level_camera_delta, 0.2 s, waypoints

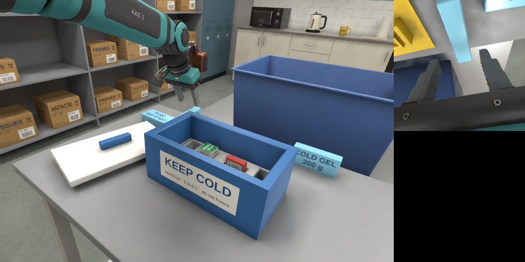R -16 292 760, 23 91 34, -83 1 56, 54. Camera 399, 2 48 88, 100 -4 0

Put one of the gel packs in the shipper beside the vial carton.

R498502503501500500500
